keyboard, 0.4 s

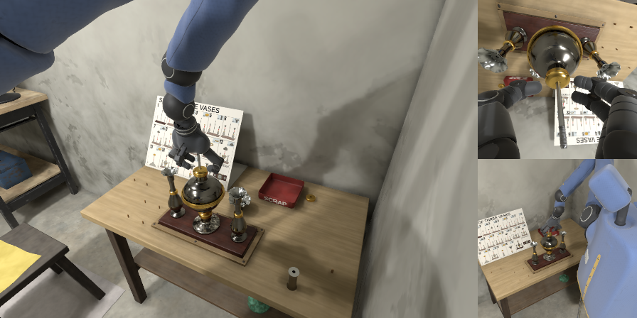R -134 486 712, 6 93 36, -92 -8 37, 52, tips 0 -38 162, 15 36 163, -15 37 163. Base. Camera 1493, -1 54 84, 100 2 0

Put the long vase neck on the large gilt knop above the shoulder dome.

> r1
